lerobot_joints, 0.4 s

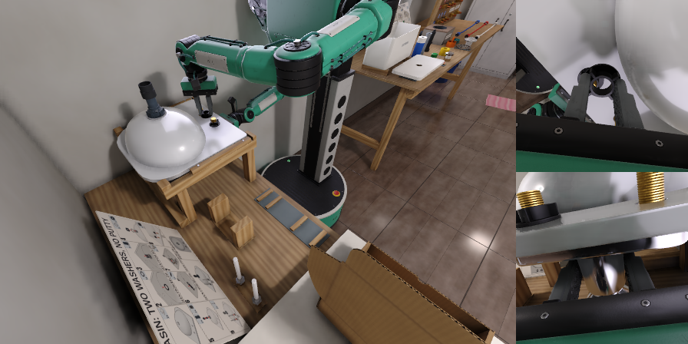R joints -22 -6 -12 108 16 11 -26, 513 -126 175, 99 8 12, 8 -100 -1, 44. L joints 86 11 -92 92 87 -87 130, 540 -59 305, -2 -1 -100, 75 -67 -1, 26. Torso joints 703. Base. Camera 879 667 751, -43 -56 -70, -76 65 -5
{"right_j1.pos": -21.8, "right_j2.pos": -5.7, "right_j3.pos": -11.8, "right_j4.pos": 108.0, "right_j5.pos": 16.4, "right_j6.pos": 10.5, "right_j7.pos": -25.7, "right_grip.pos": 40, "left_j1.pos": 86.2, "left_j2.pos": 10.9, "left_j3.pos": -92.4, "left_j4.pos": 92.5, "left_j5.pos": 87.0, "left_j6.pos": -86.7, "left_j7.pos": 129.9, "left_grip.pos": 24, "t1.pos": 703.4, "forward.pos": 0.0, "left.pos": 0.0, "turn_left.pos": 0.0}

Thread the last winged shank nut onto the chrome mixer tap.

{"right_j1.pos": -21.7, "right_j2.pos": -6.0, "right_j3.pos": -11.8, "right_j4.pos": 108.0, "right_j5.pos": 16.2, "right_j6.pos": 10.9, "right_j7.pos": -25.9, "right_grip.pos": 23, "left_j1.pos": 85.1, "left_j2.pos": -1.4, "left_j3.pos": -93.6, "left_j4.pos": 83.7, "left_j5.pos": 85.2, "left_j6.pos": -86.2, "left_j7.pos": 148.4, "left_grip.pos": 19, "t1.pos": 705.3, "forward.pos": 0.0, "left.pos": -0.1, "turn_left.pos": 0.0}
